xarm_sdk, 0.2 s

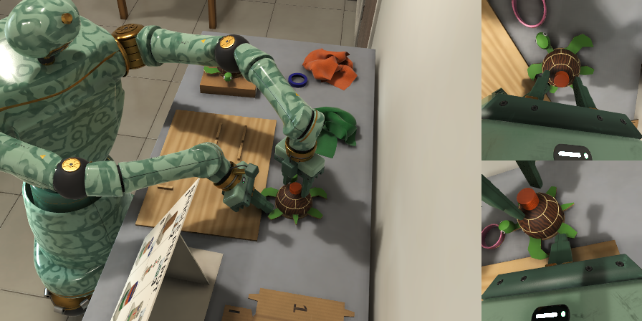R 676 236 19, 57 44 -70, 61 -79 0, 0. L 706 302 74, -1 1 -100, 100 6 -1, 46. Base. Camera 1206 -338 1047, -50 45 -74, 68 74 0
right.set_servo_cartesian([676.4, 235.8, 19.2, -179.9, -45.5, 37.5])
right.set_gripper_position(0)
left.set_servo_cartesian([705.8, 302.0, 74.0, -179.7, -0.7, 93.6])
left.set_gripper_position(356)
base.move(0.0, 0.0, 0.0)

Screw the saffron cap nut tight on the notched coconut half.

right.set_servo_cartesian([676.5, 235.9, 19.2, -179.9, -45.5, 37.5])
left.set_servo_cartesian([705.8, 301.5, 73.1, -179.7, -0.7, 93.3])
left.set_gripper_position(47)
base.move(-0.1, 0.2, 0.0)
